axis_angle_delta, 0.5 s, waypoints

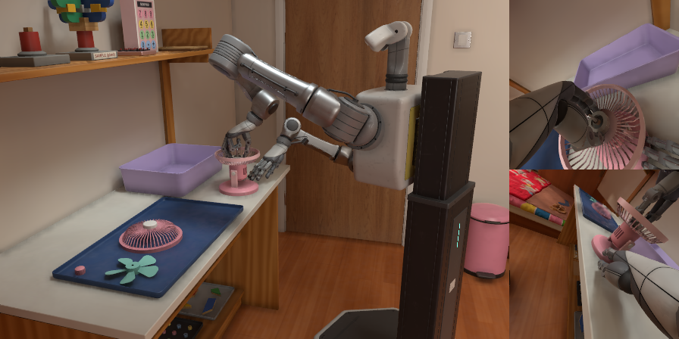R 573 -42 1, 2 6 -100, 10 99 6, 39, tips 30 105 101, 29 155 104, 4 165 110, -19 157 105. L 603 138 138, 3 -1 -100, -73 -69 -2, 35, tips 14 -25 134, 25 -77 135, 7 -76 135, -11 -47 60. Base. Camera -539 1296 594, 64 -70 -30, -74 -67 -3

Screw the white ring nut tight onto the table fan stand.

right position: 0.0 0.0 -0.7; rotation: -0.96 0.27 0.03 3.1; gripper: 2.4; thumb: 0.0 -0.1 0.1; middle: 0.0 -1.0 1.0; ring: 0.1 -0.1 0.0
left position: 0.3 0.0 -0.1; rotation: -0.01 0.00 -1.00 52.6; gripper: 2.1; thumb: -0.1 -1.3 -0.3; index: -0.2 1.0 -0.2; middle: 0.0 0.5 -0.1; ring: 0.0 0.0 0.0
